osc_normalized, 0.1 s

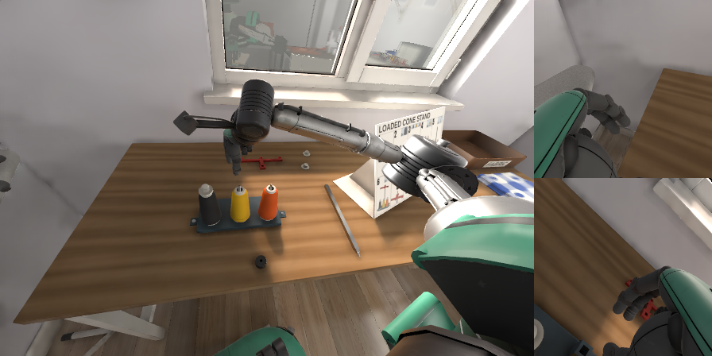R 510 -152 171, 3 1 -100, 99 -15 2, 32, tips 15 23 124, 23 70 125, 6 71 125, -10 41 64, -22 39 58. L 522 224 258, 21 -43 -88, -91 -41 -1, 58, tips 15 -10 125, 24 -83 126, 6 -83 126, -10 -40 66, -22 -40 59. Base. Head -28 34. Camera 164 -41 475, 61 -38 -69, -45 -89 9

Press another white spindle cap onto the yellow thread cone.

[0.032, -0.134, -0.034, 0.000, 0.000, 0.000, 0.32, 0.000, 0.000, 0.000, 0.000, 0.000, 0.000, 0.000, 0.000, 0.000, 0.000, 0.000, 0.008, 0.000, 0.000, 0.000, 0.000, 0.000, 0.000, 0.000, 0.000, 0.000, -0.21, 0.000, 0.000, 0.000, 0.000, 0.000, 0.000, 0.000, 0.000, 0.000, 0.000, 0.000, 0.000, 0.000, 0.000, 0.000, 0.000, 0.000, 0.000, 0.000, 0.000]
